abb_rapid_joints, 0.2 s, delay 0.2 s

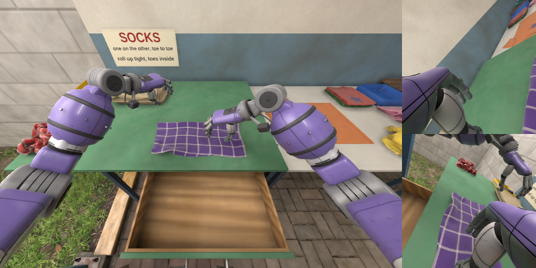R joints 69 32 -35 103 73 -78 -29, 506 -63 903, 3 10 -99, 30 95 11, 52, tips 15 13 124, 21 80 125, 4 80 125, -13 81 122. L joints 71 32 -26 92 55 -58 -22, 662 155 973, 43 -10 -90, -65 66 -38, 52, tips 15 -14 125, 21 -80 125, 4 -80 126, -13 -81 121. Torso joints 408. Base. Head 0 48. Camera 173 0 1286, 67 0 -74, 0 -100 0
T_ROB_R: MoveAbsJ [68.6,32.3,-35.2,102.7,72.8,-77.8,-28.7], vmax, fine, tool0;
T_ROB_R: g_MoveTo 51.9;
T_ROB_R: Set_thumb [15.2,13.3,124.4];
T_ROB_R: Set_index [21.0,80.0,125.4];
T_ROB_R: Set_middle [4.0,80.4,125.4];
T_ROB_R: Set_ring [-12.6,80.7,121.6];
T_ROB_L: MoveAbsJ [71.5,32.5,-25.5,92.2,54.9,-58.2,-21.9], vmax, fine, tool0;
T_ROB_L: g_MoveTo 51.6;
T_ROB_L: Set_thumb [14.7,-13.6,124.5];
T_ROB_L: Set_index [21.2,-80.4,125.4];
T_ROB_L: Set_middle [3.8,-79.9,125.6];
T_ROB_L: Set_ring [-12.7,-80.9,121.5];
Set_torso [407.7];
Set_base [0.0,0.0,0.0];
Set_head [0.0,48.0];

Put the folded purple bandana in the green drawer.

T_ROB_R: MoveAbsJ [68.6,32.3,-35.1,102.8,72.9,-77.9,-28.6], vmax, fine, tool0;
T_ROB_R: g_MoveTo 51.8;
T_ROB_R: Set_thumb [15.5,13.3,124.3];
T_ROB_R: Set_index [20.9,79.7,125.4];
T_ROB_R: Set_middle [4.1,79.9,125.4];
T_ROB_R: Set_ring [-12.6,80.3,121.6];
T_ROB_L: MoveAbsJ [81.0,29.3,-33.0,79.9,72.4,-70.5,-46.1], vmax, fine, tool0;
T_ROB_L: g_MoveTo 51.8;
T_ROB_L: Set_thumb [14.8,-13.4,124.5];
T_ROB_L: Set_index [21.2,-80.6,125.4];
T_ROB_L: Set_middle [3.8,-79.2,125.6];
T_ROB_L: Set_ring [-12.7,-81.3,121.5];
Set_head [0.0,47.8];
